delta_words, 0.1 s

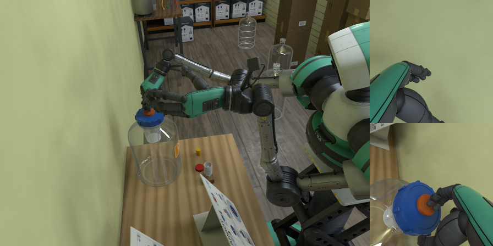R -189 683 1011, -20 98 8, -55 -5 -83, 55, tips 15 13 124, 25 83 126, 7 83 127, -10 40 66, -21 39 59. L -61 331 584, -72 -16 67, 69 -13 71, 96, tips 15 12 123, 21 -106 124, 4 -106 125, -13 -107 122, -28 -104 102. Base. Camera 1763, -4 62 78, 100 7 0

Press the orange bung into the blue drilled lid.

R right 28 up 13 near 11 tipaway 1 ccw 2 open 2t500500500i502504500m500500501l501500499 L right 0 B500500500
